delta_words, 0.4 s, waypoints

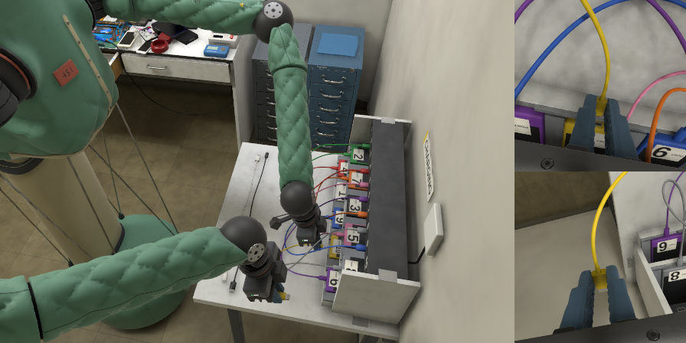R 18 843 378, 30 95 -6, 21 0 98, 15. L 140 1027 606, 31 95 -6, 20 0 98, 11. Base. Camera 1080, -2 76 65, 100 3 0

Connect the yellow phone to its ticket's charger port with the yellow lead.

R right 0 close 15 L right 13 away 1 close 11 B500500500
